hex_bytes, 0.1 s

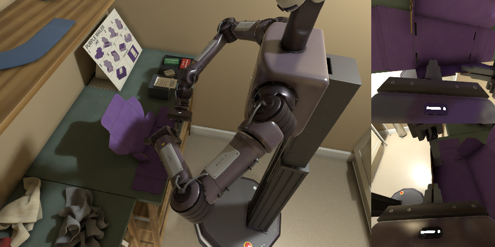R -4 968 777, -13 63 -76, -98 3 20, 3. L -45 978 685, -9 93 36, 22 -34 92, 0. Base. Camera 1823, 3 75 66, 100 -4 0

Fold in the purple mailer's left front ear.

800800800800800800FFF8317E17D3800800800FFF800800800
